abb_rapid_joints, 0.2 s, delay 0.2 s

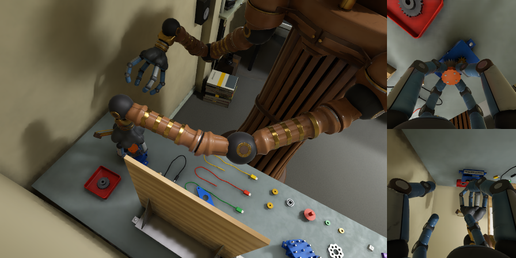R joints 106 40 -72 140 64 -83 -55, 556 -442 210, 76 23 -61, 13 86 49, 100, tips 0 -60 179, 59 0 179, 0 60 179, -59 0 179. L joints -16 72 -59 51 56 -100 171, 730 -253 91, 0 -1 -100, 38 -92 1, 35, tips 0 26 178, 27 -1 179, 0 -29 179, -27 -3 179. Torso joints 283. Base. Camera 883 231 965, -41 -39 -83, -77 63 9
T_ROB_R: MoveAbsJ [106.4,39.8,-72.4,140.1,63.8,-83.2,-54.8], vmax, fine, tool0;
T_ROB_R: g_MoveTo 100.0;
T_ROB_R: Set_thumb [0.0,-59.7,179.0];
T_ROB_R: Set_index [59.5,0.0,179.0];
T_ROB_R: Set_middle [0.2,59.9,178.6];
T_ROB_R: Set_ring [-59.4,-0.2,179.1];
T_ROB_L: MoveAbsJ [-16.5,71.9,-58.7,50.8,55.7,-100.2,171.3], vmax, fine, tool0;
T_ROB_L: g_MoveTo 34.9;
T_ROB_L: Set_thumb [0.0,25.8,178.2];
T_ROB_L: Set_index [26.5,-0.9,178.8];
T_ROB_L: Set_middle [0.5,-28.7,178.8];
T_ROB_L: Set_ring [-27.3,-2.9,178.6];
Set_torso [283.4];
Set_base [0.0,0.0,0.0];

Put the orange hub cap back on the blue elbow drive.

T_ROB_R: g_MoveTo 100.1;
T_ROB_R: Set_thumb [0.0,-59.7,178.9];
T_ROB_R: Set_index [59.8,0.0,179.1];
T_ROB_R: Set_middle [0.2,60.0,178.6];
T_ROB_R: Set_ring [-59.9,-0.3,179.2];
T_ROB_L: MoveAbsJ [-16.4,71.5,-58.7,50.9,55.4,-99.8,171.3], vmax, fine, tool0;
T_ROB_L: g_MoveTo 19.5;
T_ROB_L: Set_thumb [0.0,12.0,170.8];
T_ROB_L: Set_index [-5.6,-1.6,159.3];
T_ROB_L: Set_middle [-0.5,-5.0,166.7];
T_ROB_L: Set_ring [4.8,-3.2,159.1];
Set_base [0.0,-0.1,0.0];
